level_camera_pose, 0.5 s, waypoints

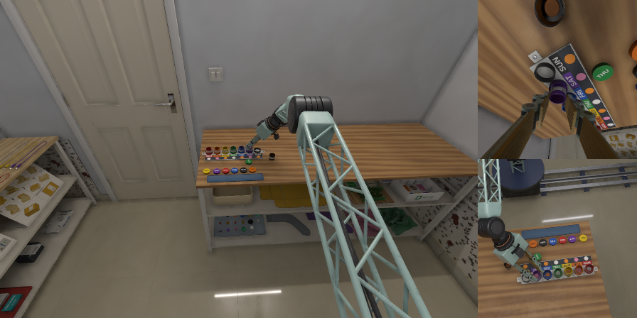R 75 804 1157, -47 82 34, -59 -1 -81, 37. Camera 870, 0 62 78, 100 0 0
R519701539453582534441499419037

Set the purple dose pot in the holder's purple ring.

R519702539453582534441499419052
